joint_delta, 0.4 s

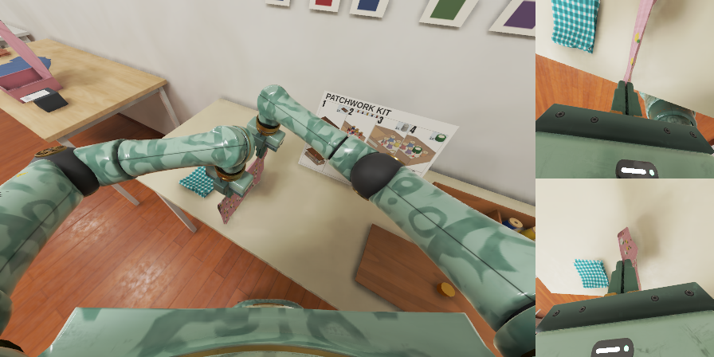R joints 71 -2 -58 57 86 -105 109, 581 33 153, 11 20 -97, -45 -86 -23, 2. L joints 76 27 -84 112 113 -133 103, 420 120 154, 11 21 -97, -46 -86 -24, 2. Torso joints 347. Base. Head 1 53. Camera 137 2 595, 60 1 -80, 1 -100 0

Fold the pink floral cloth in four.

R435584499623490513513499 L485432453475467509553502 B500500500
